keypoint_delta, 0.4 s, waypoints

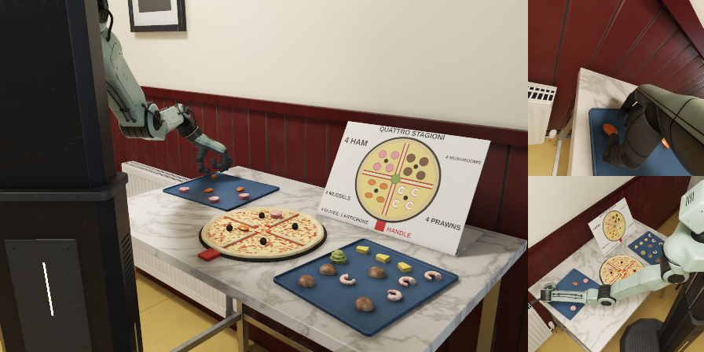R -193 506 1684, 0 100 0, 97 0 24, 19, tips 22 30 128, 23 83 130, 8 52 89, -14 48 80. Base. Camera 1390, 0 29 96, 100 1 0

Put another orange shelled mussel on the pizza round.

R499520500504500501495500500t500505500i500495500m501500500r500500500 B500500500
